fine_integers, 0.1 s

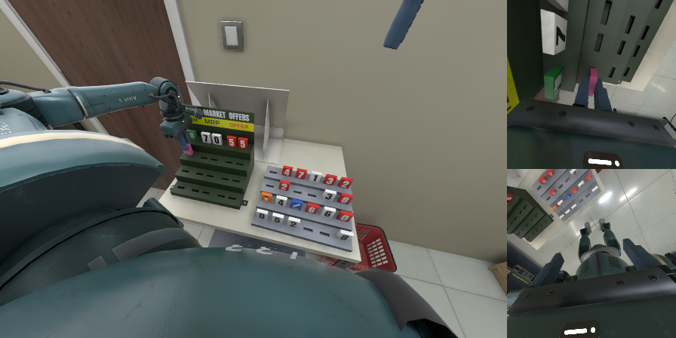R 288 -3 539, 0 0 -100, 0 -100 0, 110. L 344 559 144, 1 -1 -100, -92 -39 0, 11. Base. Head 37 47. Camera 93 48 559, 55 41 -73, 60 -80 0
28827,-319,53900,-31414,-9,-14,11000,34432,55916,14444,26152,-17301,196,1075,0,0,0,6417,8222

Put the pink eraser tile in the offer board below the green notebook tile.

28830,-330,53901,-31412,-8,-13,11000,34432,55915,13944,26151,-17306,184,0,-3,-13,0,6395,8203
